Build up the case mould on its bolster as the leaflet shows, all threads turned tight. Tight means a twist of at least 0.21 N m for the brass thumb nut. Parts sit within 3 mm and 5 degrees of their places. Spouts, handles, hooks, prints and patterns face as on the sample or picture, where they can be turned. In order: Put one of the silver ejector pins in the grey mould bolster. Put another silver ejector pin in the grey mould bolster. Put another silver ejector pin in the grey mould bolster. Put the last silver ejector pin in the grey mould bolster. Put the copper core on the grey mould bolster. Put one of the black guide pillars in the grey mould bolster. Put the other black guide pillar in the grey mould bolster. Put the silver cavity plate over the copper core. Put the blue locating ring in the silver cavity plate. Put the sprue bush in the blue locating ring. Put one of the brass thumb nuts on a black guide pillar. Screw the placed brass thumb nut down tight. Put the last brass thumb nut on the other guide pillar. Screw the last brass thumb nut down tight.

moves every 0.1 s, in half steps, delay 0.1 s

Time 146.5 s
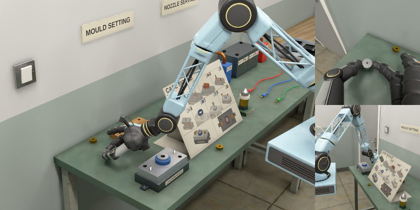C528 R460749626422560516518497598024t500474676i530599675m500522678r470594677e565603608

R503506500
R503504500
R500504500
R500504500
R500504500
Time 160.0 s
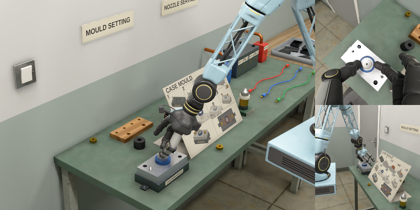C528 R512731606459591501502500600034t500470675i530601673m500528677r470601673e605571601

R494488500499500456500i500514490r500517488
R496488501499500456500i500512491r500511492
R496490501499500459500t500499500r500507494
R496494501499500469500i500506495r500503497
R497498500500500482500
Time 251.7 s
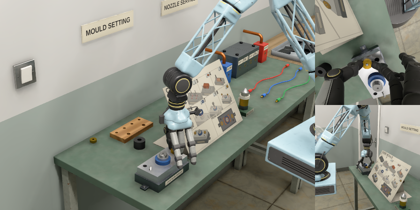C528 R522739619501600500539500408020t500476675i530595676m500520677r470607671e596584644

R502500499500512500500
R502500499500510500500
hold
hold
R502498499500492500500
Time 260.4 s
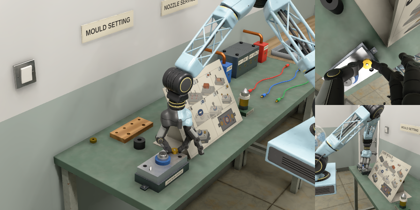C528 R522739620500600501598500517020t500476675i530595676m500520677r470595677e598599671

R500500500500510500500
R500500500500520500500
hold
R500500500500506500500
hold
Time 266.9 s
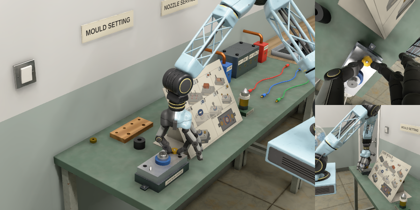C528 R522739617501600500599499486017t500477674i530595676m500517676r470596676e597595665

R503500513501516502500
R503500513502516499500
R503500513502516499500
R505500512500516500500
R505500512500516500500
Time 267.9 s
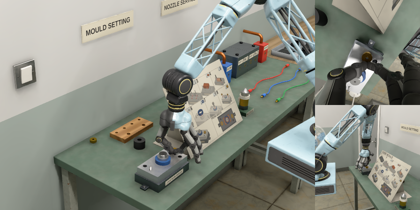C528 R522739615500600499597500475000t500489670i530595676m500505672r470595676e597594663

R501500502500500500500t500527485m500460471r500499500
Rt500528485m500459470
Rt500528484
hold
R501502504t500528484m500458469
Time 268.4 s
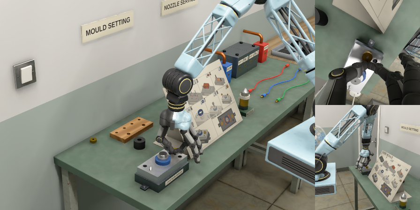C528 R521738615499600499597500475000t500490671i530595676m500506672r470594676e597594663

R500500500500500500500 B500500500
hold
Rt500527483m500459468
hold
R500500500t500526482m500460468
Rt500525483
Rm500461469
Rt500524483m500462469
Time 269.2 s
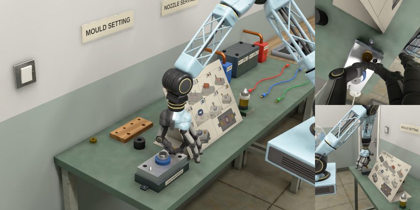C528 R521738614499600499597500475000t500489670i530595676m500505672r470595676e597594663

Rt500522484m500464471r500501500
Rt500510492i500509495m500479485r500510495
Rt500489501i500520488m500508501r500517491
Rt500475505i500520488m500529508r500526483
Rt500475505i500516489m500531508r500522485
Rt500483504i500513490m500521505
Rt500494502m500507501
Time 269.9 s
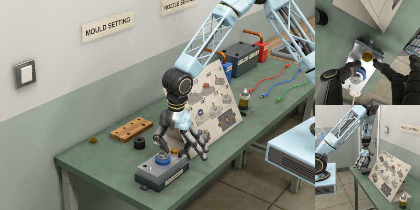C528 R521738614499600499597500475043t500466674i530619662m500533679r470623658e597594663

Rt500500501m500499500
Rt500502501
Rm500497500
Rt500502501
Rt500502500m500498500
Rt500502500
R501500502502500499500m500499500
R501500502502502499500
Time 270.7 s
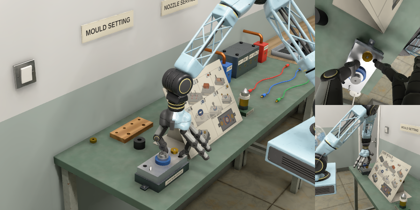C528 R521738614499600499597500475039t500468676i530624657m500530679r470624657e596594663

Rt500501500m500499500
Rt500501500
Rt500502500m500499499
hold
R502502509m500499500
R506504519
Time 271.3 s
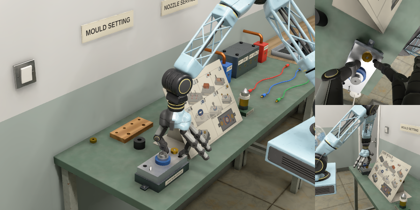C528 R522739615500600500597500475035t500470676i530624657m500528678r470624657e596594663

R507504520
hold
hold
hold
R500500500m500501500
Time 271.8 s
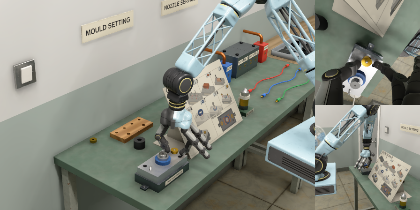C528 R522739618500600499597500475035t500470676i530624657m500528678r470624657e598594664

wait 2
R501498504
R502498506
R502496509
R501496507
R501498504
hold
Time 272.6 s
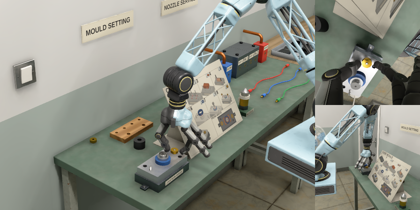C528 R523738619500600499597500475035t500470676i530624657m500528678r470624657e599594664

hold
hold
Rt500499500
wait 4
R500502500
R500502500502500499500
R500504503
R498502501500502500500
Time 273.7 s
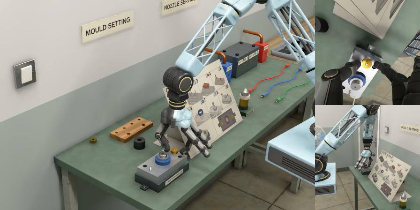C528 R523739619500600500597500475036t500469676i530624657m500528678r470624657e598594664

hold
R501500502500500500500
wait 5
Rt500502500m500497500
Rt500504500m500495500
hold
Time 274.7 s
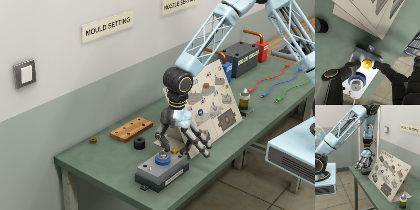C528 R523739620500600500597500474034t500470675i530624657m500527678r470624657e598594664

Rt500504500m500495500
Rt500504500m500495500
R500500500500502500500t500499500m500495500
Rt500506499m500490497r500499500
Rt500522492i500495504m500468485r500496504
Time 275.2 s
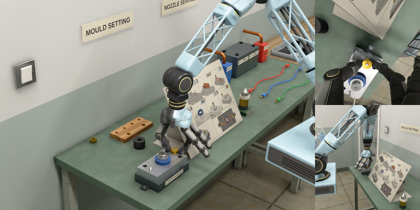C528 R523739620500600500596500473026t500473676i530624657m500522678r470624657e598594664

R500500500500504500500t500536482i500493506m500451468r500493506
R500500500500508500500t500539479i500492506m500446462r500492506
R502500499500510500500t500539479i500492506m500445462r500492506
R502498499500514500500i500492506m500445462r500492506
R502498499500516500500i500492505r500492505
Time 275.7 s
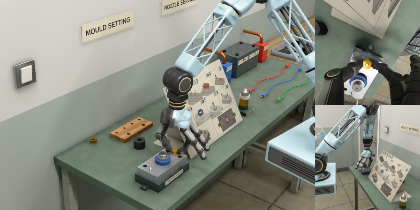C528 R523739620500600500594500467020t500476675i530614665m500520677r470614665e598593663

R502498499500514500500i500492505r500492505
R503498500500510500500i500492505r500492505
Ri500492505r500492505
Ri500492505r500492505
hold
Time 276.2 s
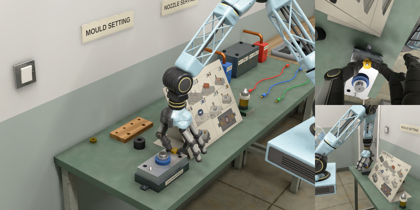C528 R523739620500600500591500460020t500476675i530602673m500519677r470602673e598592662

Rt500530486i500497501m500456474r500498501
Rt500511497i500501499m500483494r500502499
R502496499t500499500i500504498m500499500r500503498
Rm500501500
R500496500t500500499
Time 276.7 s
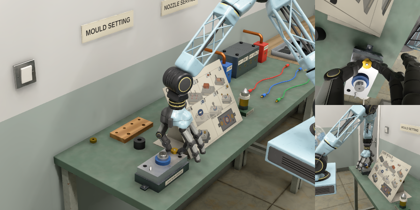C528 R523739619500600500591500459025t500473676i530602673m500521678r470601674e598592662

Rt500500499m500500499
Rt500498499m500502499
Rt500497500
Rm500502500
R500496500t500498500i500506496m500504500r500507496
R500478500501506504500t500496501i500514491m500506501r500515491
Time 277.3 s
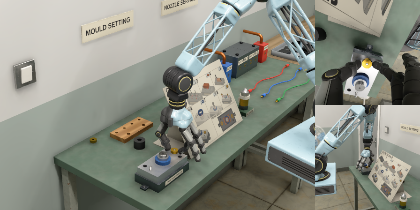C528 R523738619500600500591500459030t500471675i530603672m500524677r470603673e599592662

R500458500499516508500i500515490m500506501r500516489
R490438501498534515500i500514489r500513490
R470432505493548522500i500509492r500505496
R440444505491556524500i500507494r500506495
R413464507489560523500
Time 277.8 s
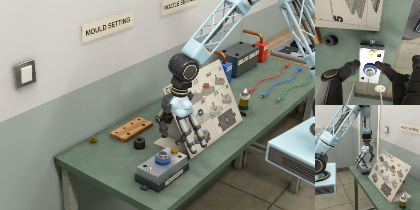C528 R516724620485599499571510430039t500468676i530622659m500530678r470618663e609581653

R394486513489560521500r500505496
R391500521488560516500r500505496
R389508531488560513500r500505496
R388516542488558511500
R392522550490556506500
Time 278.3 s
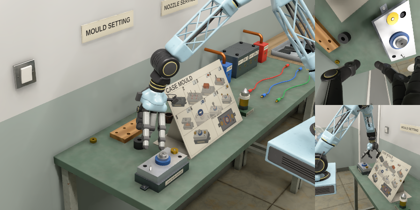C528 R486723626472596500521506402039t500468676i530624657m500530678r470624658e595586648

R394526555491554502500
R398530560493554498500
R404534566493558495500
R409538572496560495500
R413542576498558494500
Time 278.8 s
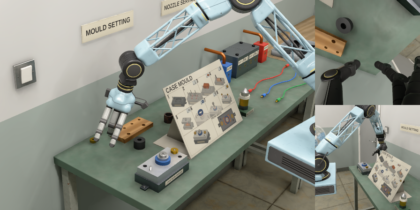C528 R459731643477597507467499406039t500468676i530624657m500530678r470624657e574604646

R423548579500538494500
R433552578502516499500
R449554563
R463552546
R480546526
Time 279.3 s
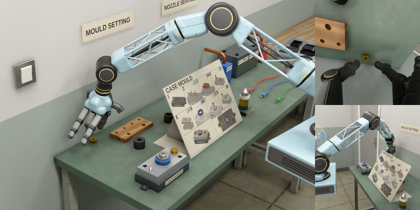C528 R442745661481598510450500413039t500468676i530624657m500530678r470624657e560626650

R492534512503500500500
hold
R500504500
hold
hold
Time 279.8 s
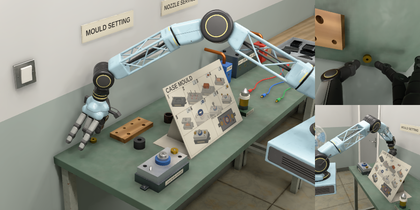C528 R441749662481598512450501413039t500468676i530624657m500530678r470624657e558629649

hold
R501504502
R501508502498500501500
R500510500
R500508500
R500510500
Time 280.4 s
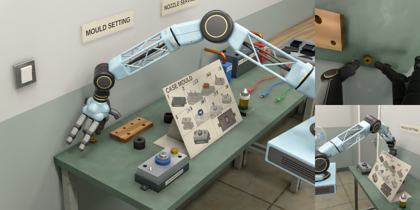C528 R441751662481597511450500413039t500468676i530624657m500530678r470624657e558630650

R500510500
R500510500
R500508500
R500508500
R500508500
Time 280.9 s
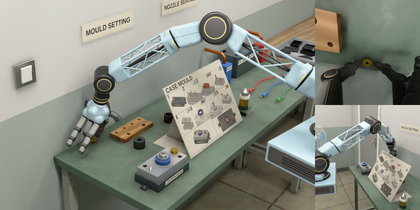C528 R441753662481597511450500413039t500468676i530624657m500530678r470624657e557632650

R500508500
R500508500
R501506502
R500500500
hold
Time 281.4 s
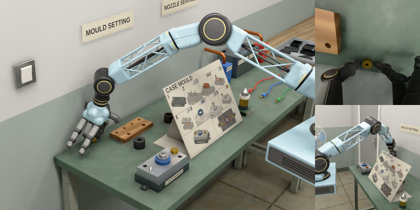C528 R441755662481597511450500413039t500468676i530624657m500530678r470624657e557633650

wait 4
R501500502t500501500m500498500
Rt500505500m500495500
hold
Rt500505500m500495500
Rt500505500m500495500
Rt500505500m500495500
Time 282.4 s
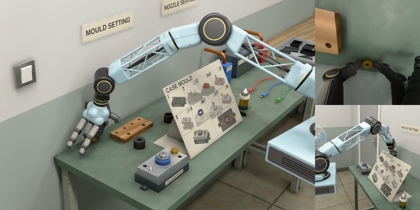C528 R441755662481597511450500413028t500473676i530624657m500524678r470624657e557633650

Rt500505500m500495500
Rt500502500m500496499
Rt500505498i500495504m500491496r500496503
Rt500508496i500493506m500486494r500493506
R500502500t500509497i500492506m500486495r500493506
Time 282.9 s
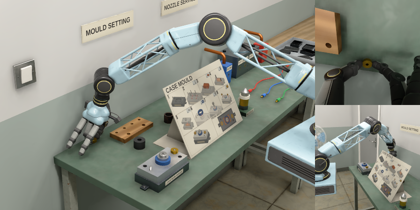C528 R441755662481597511450500413024t500474676i530621660m500521677r470621660e557633650

Rt500510497i500492506r500492506
Ri500492506m500487496r500492506
Ri500492505r500492506
Ri500492505r500492505
R500498500498498501500i500492505r500492505
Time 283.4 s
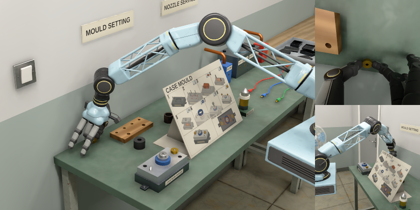C528 R441755662481597511450500413023t500475675i530608669m500521678r470609669e557633650

R502484499500490500500i500492505r500494504
R502466499502478496500i500492505m500486495r500493504
R508448491501462492500i500492504r500496502
R517440480501446489500
R532440464501438489500r500498501
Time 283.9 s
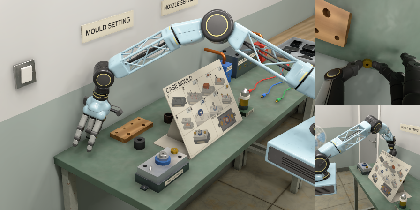C528 R443745660483598507476503403023t500475675i530597675m500521678r470601674e560629654

R546444446499434490500i500498501r500497501
R560454429498434491500
R569462418498436491500
R572470415498436491500i500499500r500497501
R571472414496434493500
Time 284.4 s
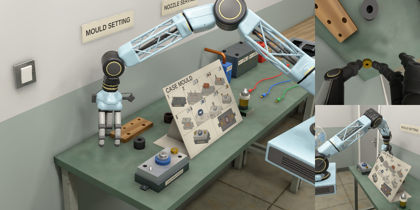C528 R459733641489599498537502407023t500475675i530595676m500521678r470597675e571616657

R571474417495434494500
R571476417493434495500
R569476415492434497500e531484526
R569476415493434498500e528490526
R571474417492434499500e527492524
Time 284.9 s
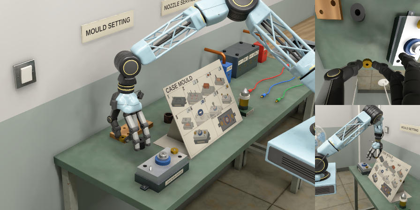C528 R478726618495599489584498446023t500475675i530594676m500521678r470595676e580609662

R572476415490432501500
R569480418490434501500
R565486422489436502500
R552500435489442502500
R540518452491452502500
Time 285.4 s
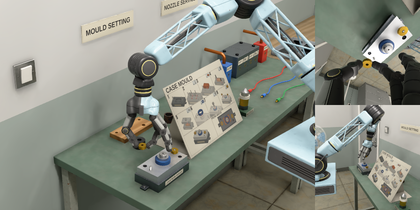C528 R495722598502598480600499504023t500475675i530594676m500521678r470595676e584609668

R528538465493472501500
R520550474
R512544487
R506534495500500500500
R503518500
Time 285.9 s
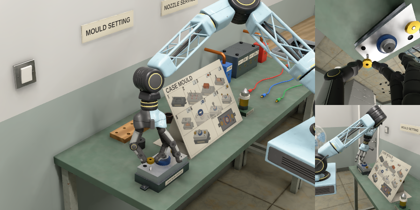C528 R500733592504597478599499516023t500475675i530594676m500521678r470595676e581614670

hold
hold
hold
hold
R498502501498500501500
R500506503
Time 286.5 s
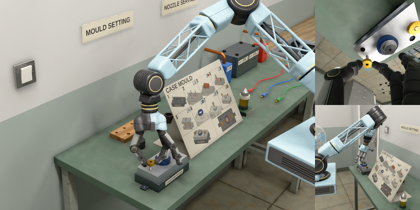C528 R500734592504597477599500516023t500475675i530594676m500521678r470595676e581615670

R500510503
R501510502
R500510500
R501510502
R500510500
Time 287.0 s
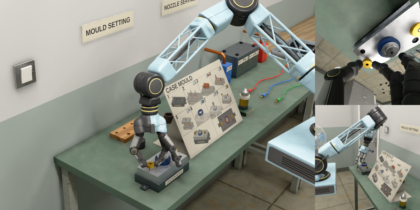C528 R500736592504597477599500516023t500475675i530594676m500521678r470595676e580616671

R500508500
R500504500
R500498500
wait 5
Rt500507498m500489497
Rt500502499m500496499
Rt500499500m500501500
hold
Rt500499500
Rt500499500m500500499
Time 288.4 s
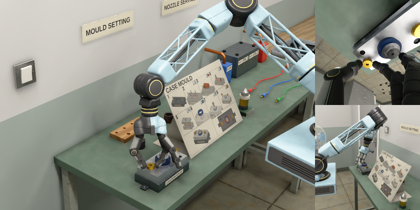C528 R500737592504597477599500516029t500472676i530594676m500525678r470595676e579616670

Rt500497500m500502500
Rt500496500m500504500
hold
Ri500513494m500503500r500512494
Ri500517491r500520489
Ri500517490r500520488
Ri500516489r500516489
R500498500i500514490r500511491
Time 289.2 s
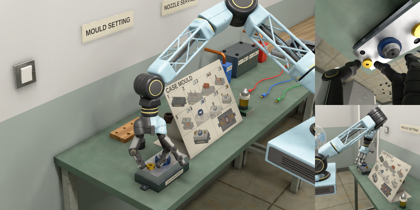C528 R500737592504597477599500516035t500470676i530611667m500528678r470615665e579616670

R500498500501500502500i500510492r500507494
R502498499510500502500r500503497
R502500496520500504500r500505496
R501500492528500505500i500502499
R500500494531500505500
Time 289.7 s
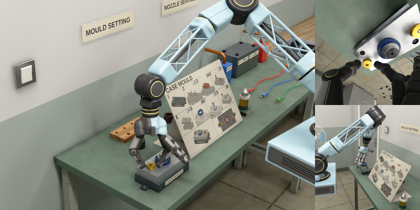C528 R500737592501599487599501516035t500470676i530624658m500528678r470623659e578610661

R500500497522494504500r500501499
R503500500510490502500
R503502503503494500500
R503500500i500501499
hold
